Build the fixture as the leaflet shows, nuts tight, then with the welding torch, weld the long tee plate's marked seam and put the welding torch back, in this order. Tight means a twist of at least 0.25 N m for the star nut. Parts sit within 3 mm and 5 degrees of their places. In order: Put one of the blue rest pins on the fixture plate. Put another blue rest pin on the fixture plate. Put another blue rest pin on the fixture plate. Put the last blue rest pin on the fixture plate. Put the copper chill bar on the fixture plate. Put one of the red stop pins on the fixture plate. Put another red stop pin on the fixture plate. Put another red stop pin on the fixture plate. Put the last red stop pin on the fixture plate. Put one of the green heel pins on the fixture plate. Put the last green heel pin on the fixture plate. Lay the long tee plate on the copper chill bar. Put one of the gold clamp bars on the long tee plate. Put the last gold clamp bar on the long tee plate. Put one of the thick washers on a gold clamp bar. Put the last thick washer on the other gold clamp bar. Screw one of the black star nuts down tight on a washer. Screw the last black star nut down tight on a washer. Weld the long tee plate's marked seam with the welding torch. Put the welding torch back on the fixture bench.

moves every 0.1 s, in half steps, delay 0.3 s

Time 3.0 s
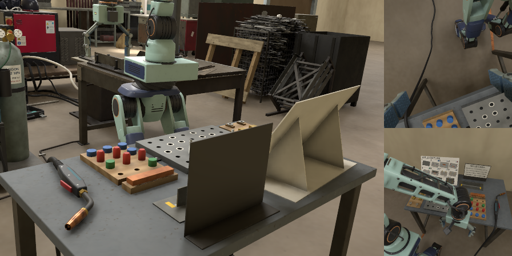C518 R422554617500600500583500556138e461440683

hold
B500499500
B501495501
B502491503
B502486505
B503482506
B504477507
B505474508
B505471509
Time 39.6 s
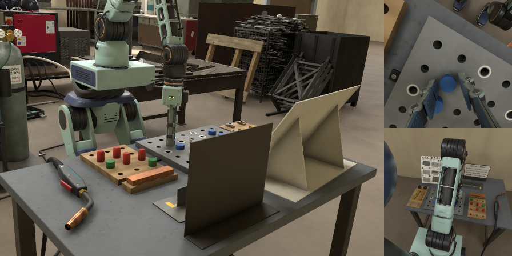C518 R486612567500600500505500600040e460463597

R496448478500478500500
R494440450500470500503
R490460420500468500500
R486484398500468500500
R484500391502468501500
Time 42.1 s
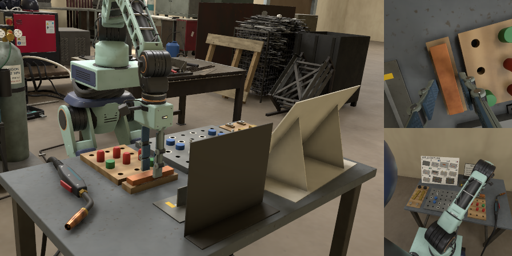C518 R477611500500600500433500574043e443492564

R500500500500500500460
R500500500500500500460
R500500500500500500460
R500500500500500500464
hold
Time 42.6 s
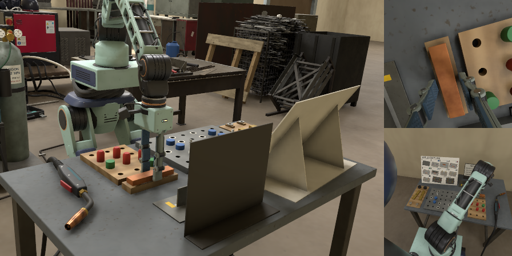C518 R477612499500600500433500574036e443492564

hold
R500498500
R500480500
R501456502
R503424509
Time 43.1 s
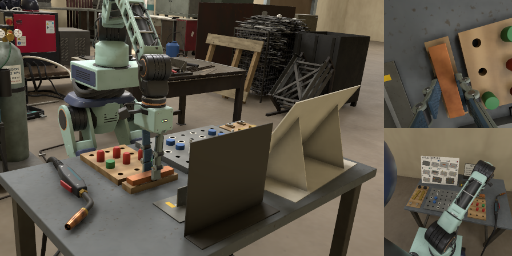C518 R477612499500600500433500574029e443492564

R509404526
R518412553
R527436579
R532466595
R535484602
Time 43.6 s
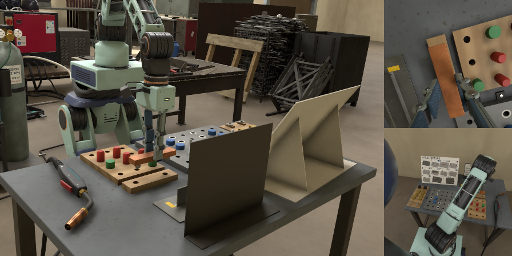C518 R480593508500600499433501574029e441478571

R534494604
R534496604
R534496604
R535496606
R535496602
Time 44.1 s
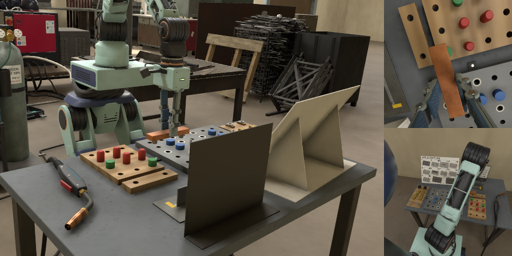C518 R488590532500600499433501574029e444464586

R535496602
R534496604
R534498606
R535508602
R531522593
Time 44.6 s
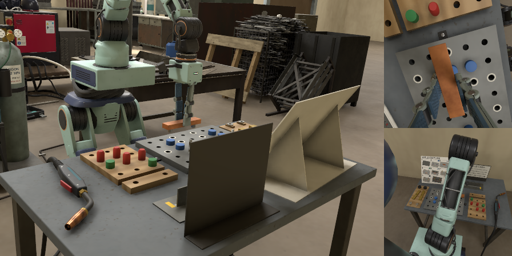C518 R499590564500600499433501574029e449456599

R523546571e544512515
R515562548
R508560523
R502544509
R499522502
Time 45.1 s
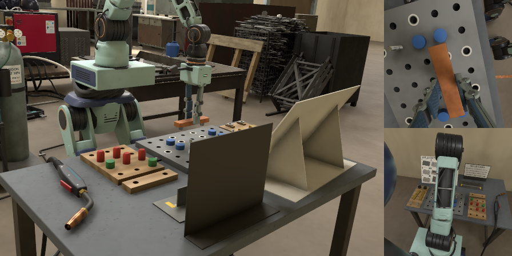C518 R505600583500600499433500574029e460457605

hold
hold
hold
hold
R500500500
R500506500500498500500
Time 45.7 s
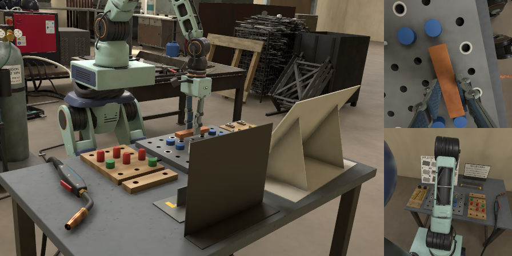C518 R505607584500600500433500574029e464461603

R499508502
R499508502
R500506500
R500508500
R500508500
R500508500
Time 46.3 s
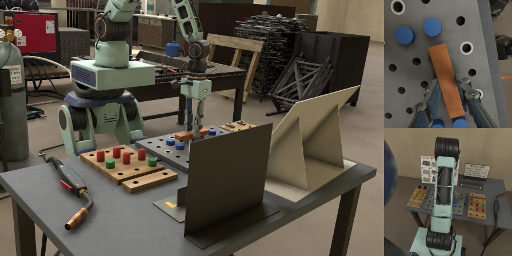C518 R505609584500600500432501574029e465463602

R498504499
hold
hold
R500496500
hold
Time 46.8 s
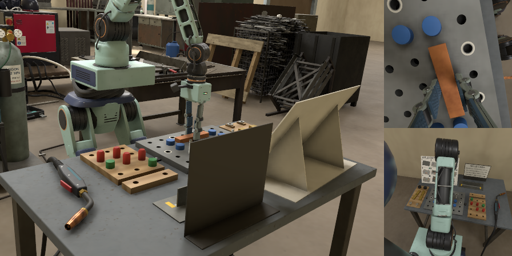C518 R505611584500600500432500574029e467464601

hold
hold
R500500500500500500511
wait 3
R500496500
R500480500
R497458497
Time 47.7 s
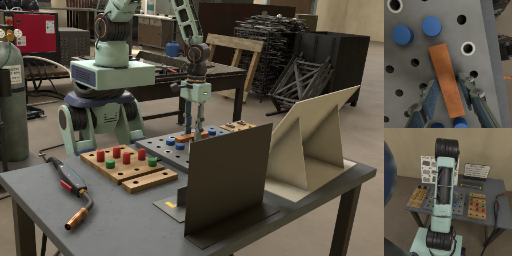C518 R505611584500600500432500574040e467464601

R486434483
R471426462500500500495
R454446438
R442476422
R436494412
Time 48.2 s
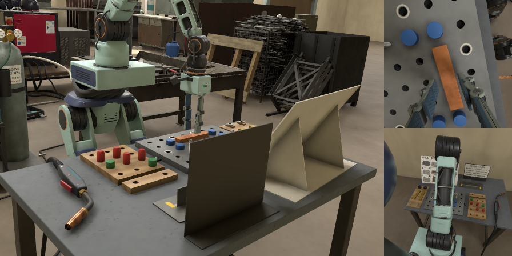C518 R503600581500600499432501574040e457456604

R436500412
R434500412
R433500409
R433500409
R436502414
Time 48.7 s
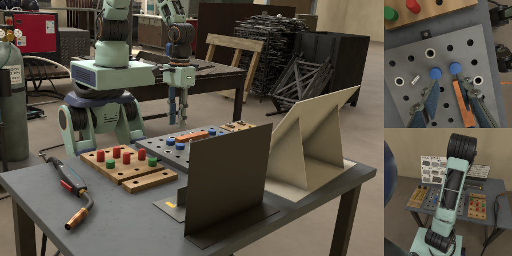C518 R487595560500600500432500574035e445457595

R438504413
R445512425
R465526454
R483532478
R495520494
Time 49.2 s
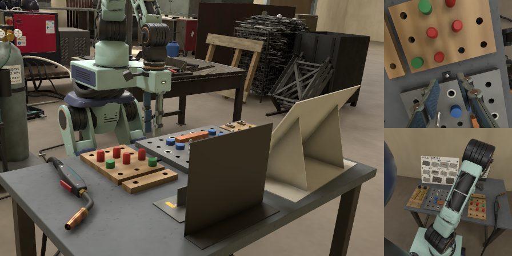C518 R470596536500600500432500574035e435462585

R500506500
hold
hold
R502512501
R502526501500502500500
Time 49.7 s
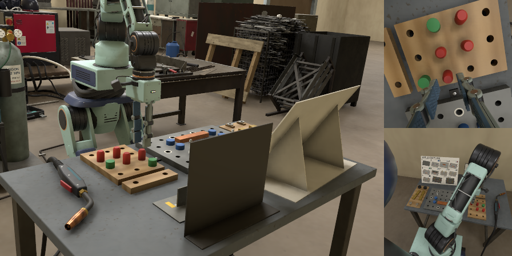C518 R466601531500600500432500574035e435465581

R502536501
R502536501
R500528500
R500518500
hold
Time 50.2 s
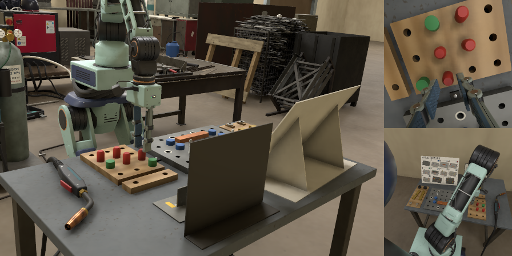C518 R467607531500600500433500574035e437469578

hold
R500500500500500500464
hold
hold
hold
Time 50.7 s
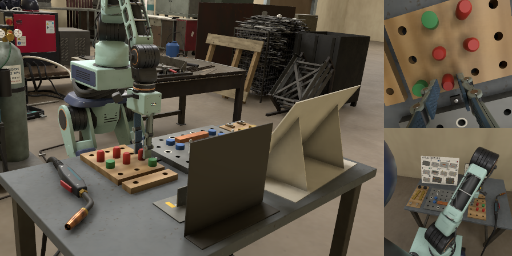C518 R467610531500600500433500574035e437470577

hold
hold
R500496500
R500478500
R501458502
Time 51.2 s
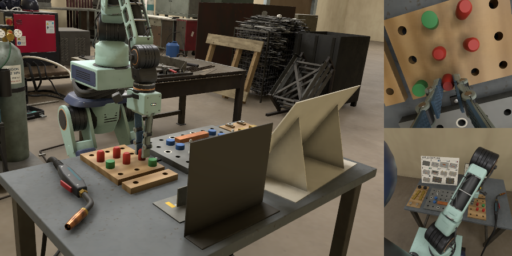C518 R467610531500600500433500574022e437470577

R516438515
R538432534
R561450554
R574482568
R580498574
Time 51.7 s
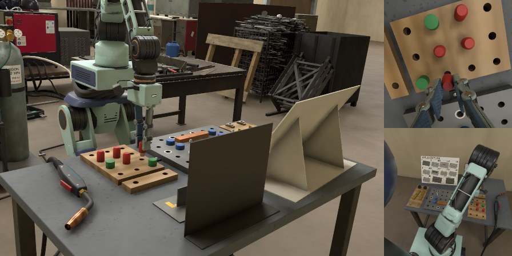C518 R471598535501600499433501574022e437463584

R582500574
R582500574
R582500576
R580500574
R580500574e549502533
